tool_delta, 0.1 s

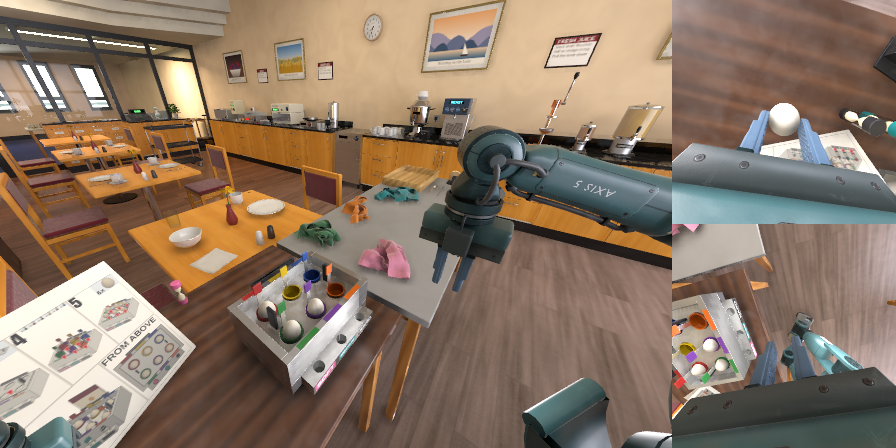R 191 270 287, 0 100 -1, 79 -1 -61, 22. L -372 488 66, 16 98 -12, -60 0 -80, 41. Base. Camera 584, 0 49 87, 100 0 0

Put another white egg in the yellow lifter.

R500500500 L500500499500500500498 B501499502
